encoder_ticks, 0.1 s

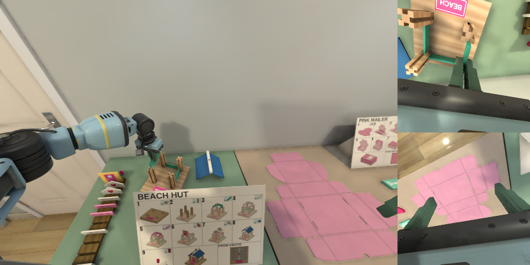R joints 11 80 28 122 92 -112 30, 324 -468 333, 1 -1 -100, 1 100 -1, 110. L joints 102 37 -99 75 88 -77 28, 575 267 156, 1 0 -100, 18 98 0, 5. Torso joints 469. Base. Head 5 38. Camera 158 8 660, 79 7 -62, 9 -100 0
2175,2961,2364,3440,3096,772,2391,110,3213,2474,925,2906,3054,1177,2368,5,469,0,0,2048,2106,2480

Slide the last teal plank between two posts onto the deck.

2175,2962,2364,3440,3096,772,2391,110,3210,2473,925,2907,3051,1180,2373,0,469,0,0,2048,2105,2480
